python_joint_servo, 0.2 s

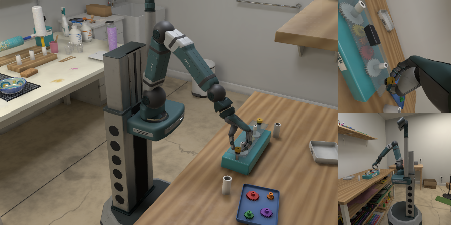R joints 15 5 124 8 -35, 539 -138 114, 8 -38 -92, 98 21 0, 22, tips 15 27 125, 23 64 125, 5 65 125. Torso joints 486. Base. Camera 862 -1312 925, -42 77 -48, 88 48 0
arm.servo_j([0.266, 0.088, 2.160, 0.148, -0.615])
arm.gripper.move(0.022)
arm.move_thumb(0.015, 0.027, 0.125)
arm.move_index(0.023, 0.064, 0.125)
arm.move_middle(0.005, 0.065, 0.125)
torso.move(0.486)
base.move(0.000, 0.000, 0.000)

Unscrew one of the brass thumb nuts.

arm.servo_j([0.281, 0.104, 2.117, 0.223, -0.426])
arm.gripper.move(0.028)
arm.move_thumb(0.015, 0.024, 0.125)
arm.move_index(0.023, 0.068, 0.125)
arm.move_middle(0.006, 0.067, 0.125)
